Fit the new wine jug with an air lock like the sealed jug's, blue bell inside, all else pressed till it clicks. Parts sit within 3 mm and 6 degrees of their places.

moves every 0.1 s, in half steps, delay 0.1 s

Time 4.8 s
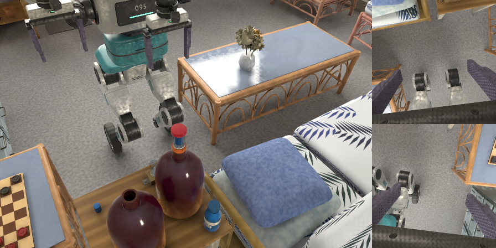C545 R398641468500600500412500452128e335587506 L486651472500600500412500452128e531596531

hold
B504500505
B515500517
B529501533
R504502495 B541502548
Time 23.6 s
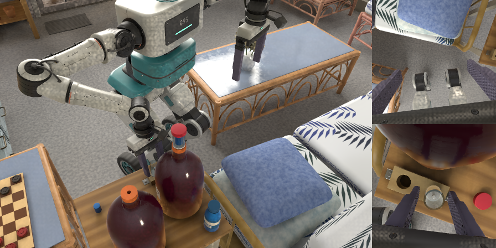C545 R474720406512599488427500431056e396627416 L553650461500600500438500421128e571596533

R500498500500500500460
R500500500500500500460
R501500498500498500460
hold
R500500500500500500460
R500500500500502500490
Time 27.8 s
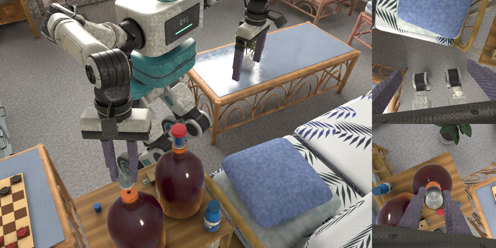C545 R467644345499599483400499502033e426589418 L553651461500600500438500421128e571596533

R499524502
R499526502
R500528500
R500530500
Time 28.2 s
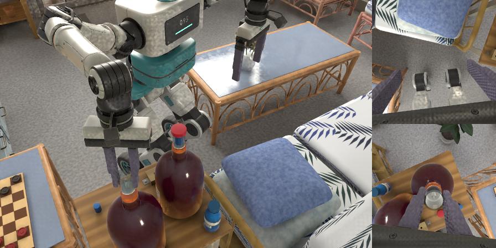C545 R467650345499599483400499502033e424590417 L553651461500600500438500421128e571596533

R500526500
R500514500
hold
R500510500
hold
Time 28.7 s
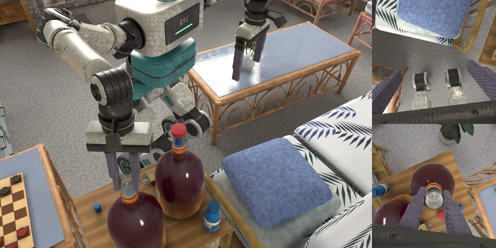C545 R467653345499598482400500502033e423591417 L553650461500600500438500421128e571596533

hold
R497518501504500499500
R493526502506500500500
R490536505508500503500
R489542507509502503500
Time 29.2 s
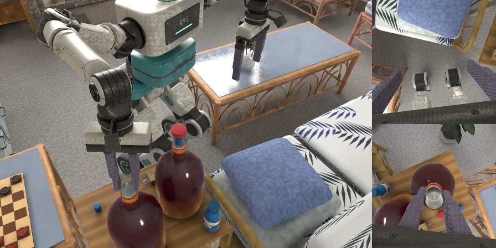C545 R467653345500599483400500502033e423591417 L553650461500600500438500421128e571596533

R489544507
hold
hold
R492532505507500505500
R495518502505500504500
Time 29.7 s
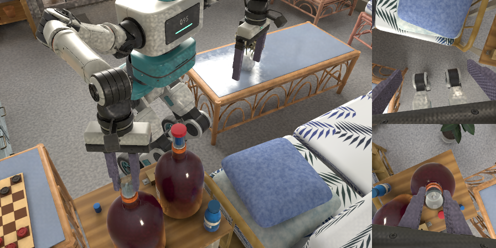C545 R467653345500598483400501503033e422591417 L553650461500600500438500421128e571596533

R497506501504500501500
R499496502500498500500
R499492502
hold
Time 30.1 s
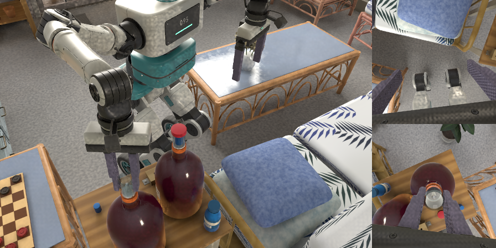C545 R467652345500598483400500502033e422591417 L553650461500600500438500421128e571596533

hold
hold
R500504500
R500508500500500500513
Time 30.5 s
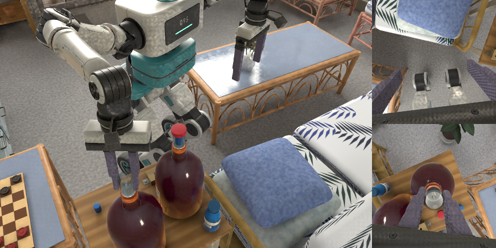C545 R467652345500598483400500502033e422591417 L553650461500600500438500422128e571596533

R500508500
hold
hold
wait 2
R499490497
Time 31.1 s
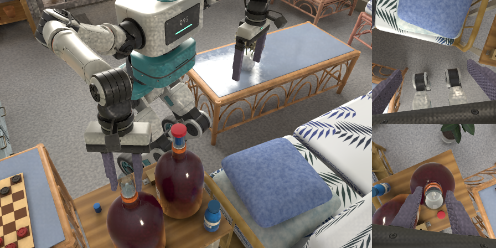C545 R467653345500599483400500502046e422591417 L553650461500600500438500421128e571596533

R499480496
R499464496
R500456494
R500462494
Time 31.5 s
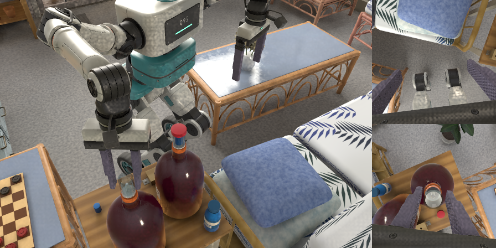C545 R467647344500599483400500502046e425590417 L553650461500600500438500421128e571596533

R502474494
R501488498
hold
hold
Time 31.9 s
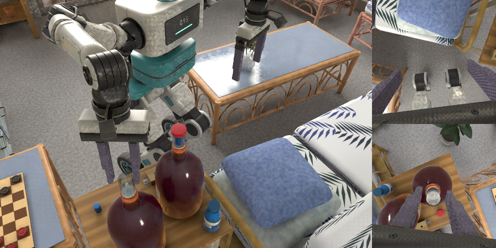C545 R467642343500599483400500502046e427589418 L553650461500600500438500421128e571596533

R498500499500500500476
hold
R500500500
hold
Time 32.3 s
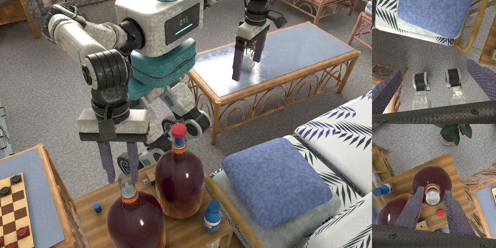C545 R467642343500599483400500502022e427589418 L553650461500600500438500421128e571596533

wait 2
R500502500
R500510500
R498520499502502501500
R494526500506502502500
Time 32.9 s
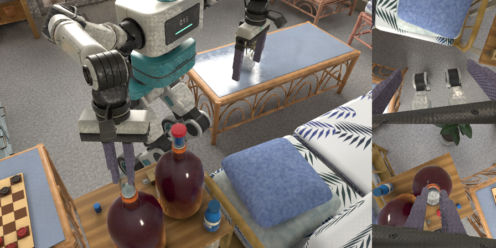C545 R467643343500599483400500502022e427589417 L553650461500600500438500421128e571596533

R493536502508502503500
R491544501508502503500
R487552500509500505500
R487554500
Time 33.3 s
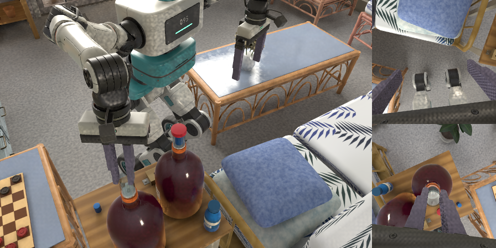C545 R466644344499599485400500503022e428590416 L553650462500600500438500421128e571596533

hold
hold
R494526498502500501500
R501504496498500499500
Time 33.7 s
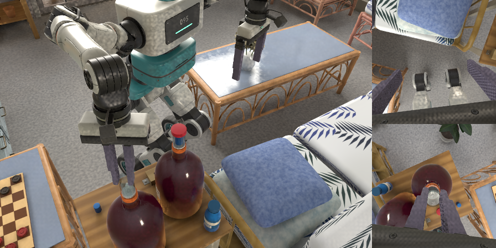C545 R466644344499599485400499503022e428590417 L553650462500600500438500421128e571596533

R501500496496498501500
R500500500
R500500500500500500500
hold
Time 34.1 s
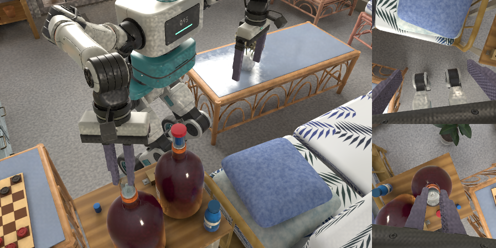C545 R466644343499599483400500502022e427589417 L553650461500600500438500421128e571596533

hold
R500492500
R498484506500500500523
R492480523
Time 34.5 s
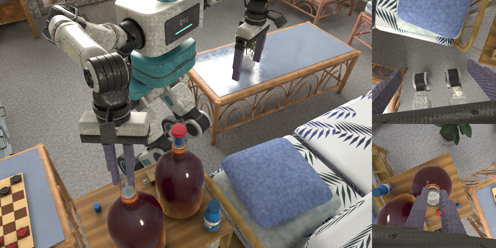C545 R466643343499599483400500502022e427589418 L553650461500600500438500421128e571596533

R480484544
R466504564
R456526573
R452552568
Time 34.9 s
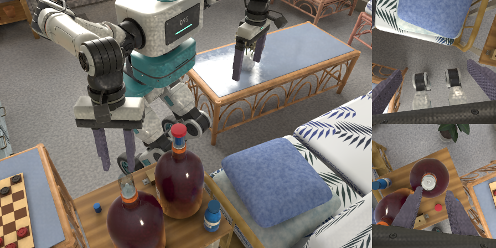C545 R460643356500598482400500502045e411588424 L553650461500600500438500421128e571596533

R452572555e416540525
R455586541e431544519
R457592531e444542518
R459596523e456536516
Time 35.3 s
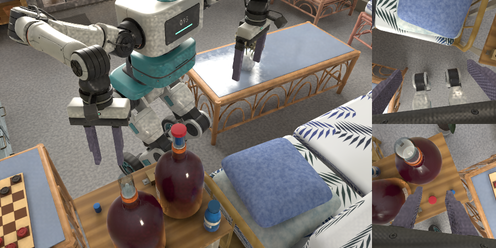C545 R451658365500598482400500502045e395598429 L553650461500600500438500421128e571596533

R462596516e467526515
R464596512
R464598510
R462598510
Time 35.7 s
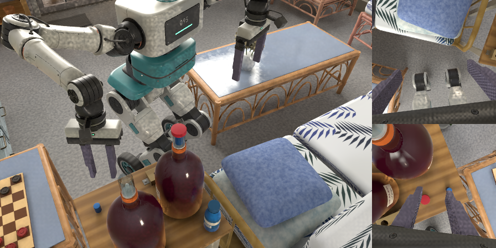C545 R442679369500599483400500502045e389603432 L553650461500600500438500421128e571596533

R461596507
R461596507
R462596510
R464588510498500499500
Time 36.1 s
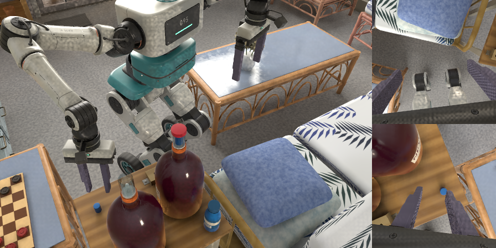C545 R434701371500599483400500502045e387605432 L553650461500600500438500421128e571596533

R466578511
R475556510
R485532507
R492514504
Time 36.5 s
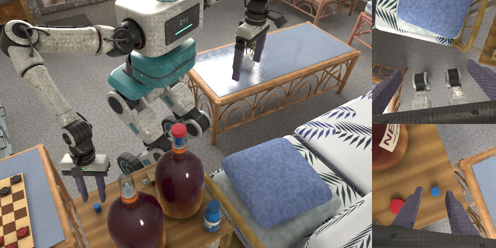C545 R428716373500598482400500502045e387607431 L553650461500600500438500421128e571596533

hold
hold
hold
R500508500
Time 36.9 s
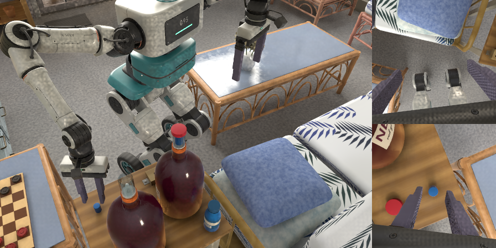C545 R427717373500598482400500502045e388607431 L553650461500600500438500421128e571596533

R500518500
R500534500
R502542501
R500536500
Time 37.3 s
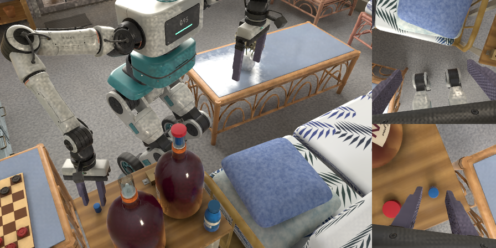C545 R427724373500598482400500502045e389610428 L553650461500600500438500421128e571596533

R500524500
hold
hold
R500500500
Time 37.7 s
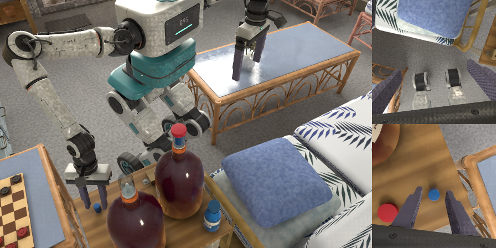C545 R427727373500598482400500502045e389611427 L553650461500600500438500421128e571596533

R500500500500500500460
R500500500502500501460
R500500500500500500460
hold
R500500500500500500460
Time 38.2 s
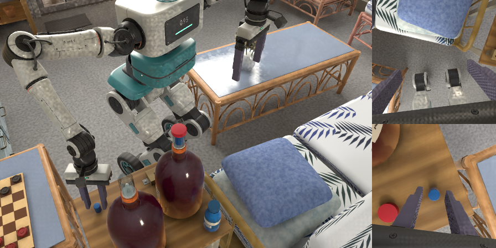C545 R427727373500598482400500502022e389611427 L553650461500600500438500421128e571596533

R500500500500500500478
hold
hold
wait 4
R500486500
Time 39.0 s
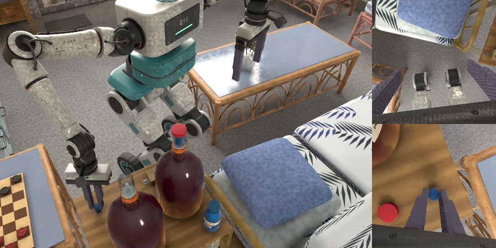C545 R427727373500598482400500502021e389611427 L553650461500600500438500421128e571596533

R503468499
R512442496
R518420492
R526406488
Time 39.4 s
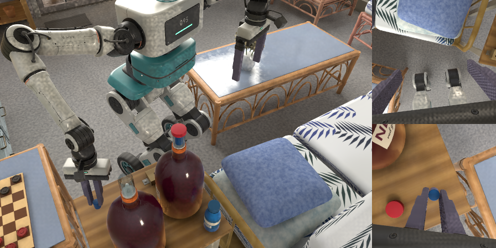C545 R430715372500598482400500502021e388607430 L553651461500600500438500421128e571596533

R533400486
R535400485
R536400483
R534400483
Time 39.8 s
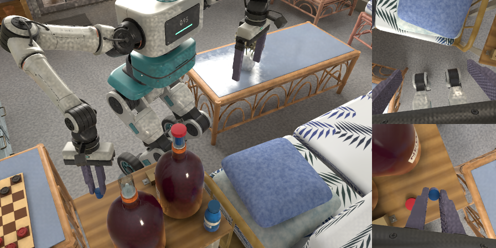C545 R438690368500598482400500502021e388603433 L553651461500600500438500421128e571596533

R534400483
R534400483
R535400481
R535400479
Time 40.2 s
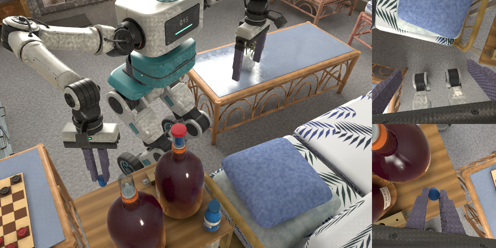C545 R445670365500598483400500502021e391602430 L553650461500600500438500421128e571596533

R536402477
R537402475
R538402471
R543408465
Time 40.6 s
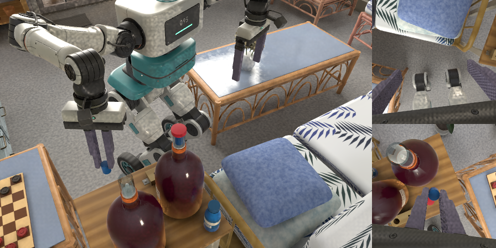C545 R454645359499599483400500502021e402595425 L553650461500600500438500421128e571596533

R547418458
R550446450
R550476446
R538500454
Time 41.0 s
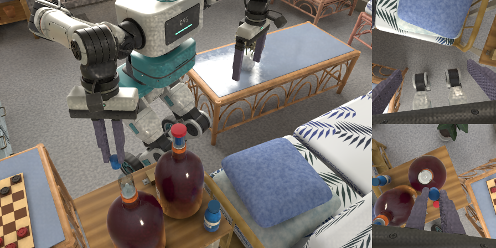C545 R464635350499599483400500502021e422587420 L553650461500600500438500421128e571596533

R524508470
R510506484
hold
hold
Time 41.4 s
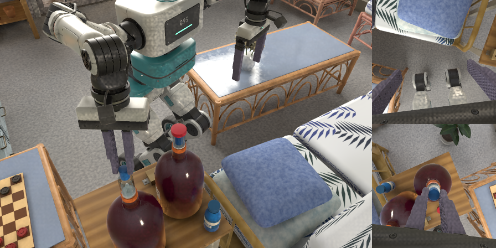C545 R467636346500598482400500502021e427588419 L553650461500600500438500421128e571596533

hold
hold
R499508502
R499514502
R498522499
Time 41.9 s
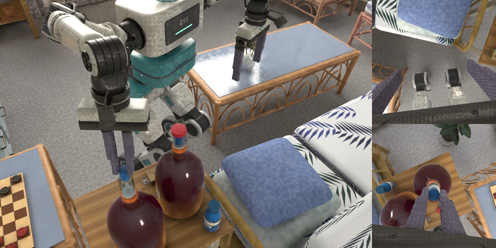C545 R467638346500598482400500502021e426588419 L553650461500600500438500421128e571596533

R500528500
R500526500
R500516500
R500506500
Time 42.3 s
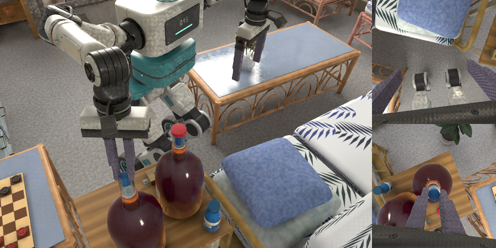C545 R467643346500598482400500502021e424589418 L553651461500600500438500421128e571596533

R500502500
hold
hold
R500500500500500500510
R500500500500500500509
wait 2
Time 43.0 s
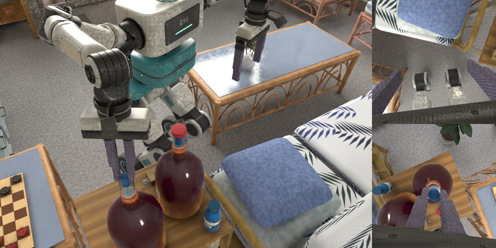C545 R467643346500598482400500502031e424590418 L553650461500600500438500421128e571596533

hold
hold
hold
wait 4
R500492500
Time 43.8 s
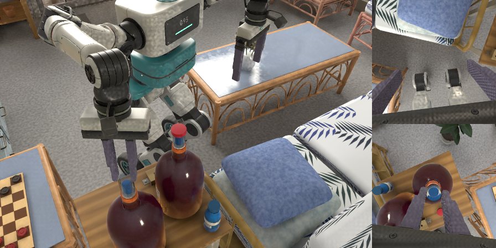C545 R467643346500598482400500502030e424590418 L553651461500600500438500421128e571596533

R501484504
R502486524
R502496546500500500534
R497524561
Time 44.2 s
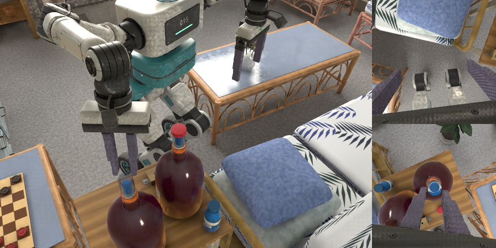C545 R467642353500598482400500502030e421588420 L553650461500600500438500421128e571596533

R492552567
R485572565503500499500
R483582558504500499500
R482590549506500500500
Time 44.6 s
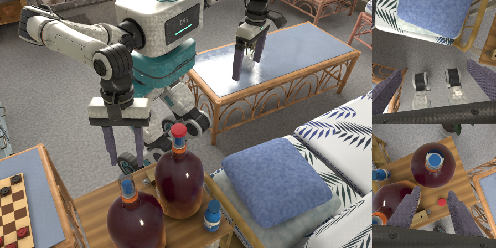C545 R464656365500599483400501502064e406594423 L553650461500600500438500421128e571596533

R480592544506500500500e459536502
R479592539506500500500
R478592537
R479594535504500499500
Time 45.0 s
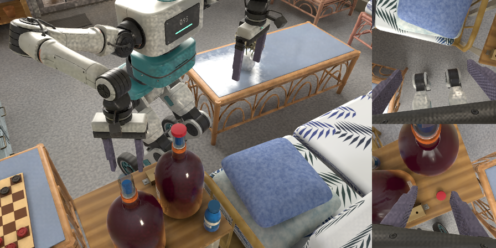C545 R459679375500599487400501502064e397602424 L553651461500600500438500421128e571596533

R478594530506500500500
R477596528
R477596528504500501500
R478596526504500501500
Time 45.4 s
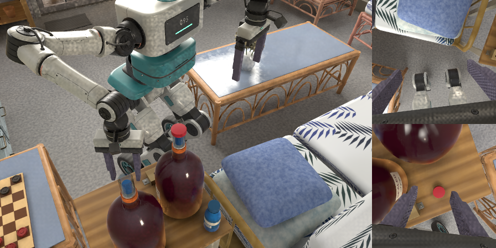C545 R455698380500599490400500502064e394607424 L553651461500600500438500421128e571596533

R478594524
R481588523503500499500
R486578520
R490556516
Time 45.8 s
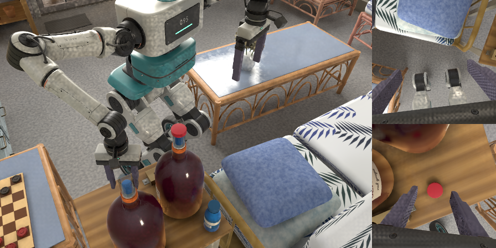C545 R450719386500600492400500502064e394611422 L553650461500600500438500421128e571596533

R497534509
R498516506
hold
hold
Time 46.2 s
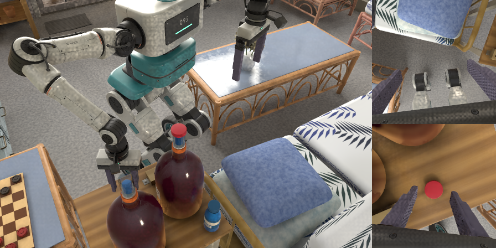C545 R450722387500600492400500502064e395613421 L553650461500600500438500421128e571596533

hold
R501508498
R501518498
R500534500
R502544501
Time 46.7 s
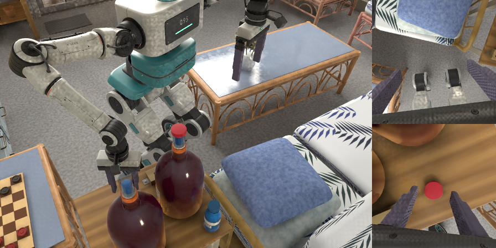C545 R450725386500600492400500502064e395616419 L553650461500600500438500421128e571596533

R502540501
R500526500
hold
R500502500
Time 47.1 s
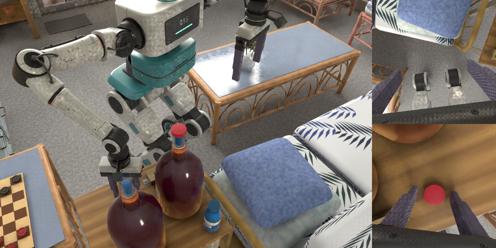C545 R450732387500600492400500502064e396620418 L553650461500600500438500421128e571596533

R500500500499500502460
R500500500499500502460
R500500500500500500460
hold
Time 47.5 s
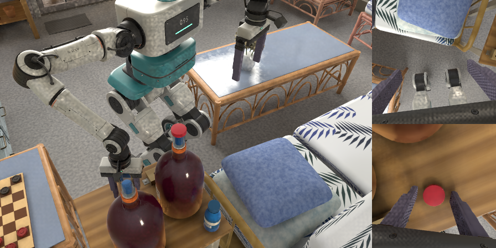C545 R450732387499600491400500502056e396621418 L553651461500600500438500421128e571596533

R500500500500500500460
R500500500500500500490
R500500500500500500490
R500500500500500500490
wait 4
R500488500
R500472500
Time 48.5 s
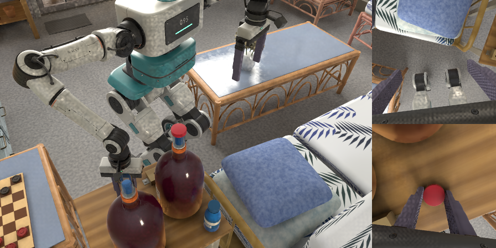C545 R450732387499600492400500502041e396620418 L553651461500600500438500421128e571596533

R501448496
R505428491
R510412484
R510406478
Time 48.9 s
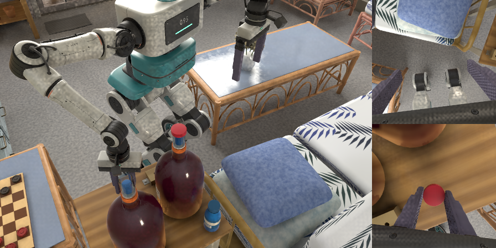C545 R451717385500600491400500502041e395611421 L553651461500600500438500421128e571596533

R511404476
R513404475
R513404475e503478510
R513404475e507482505
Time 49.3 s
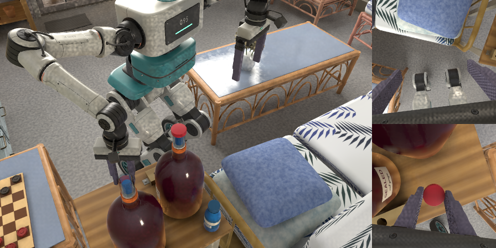C545 R454695379500600491400500502041e394606424 L553651461500600500438500421128e571596533

R513404475
R513404475
R514406473
R514406473
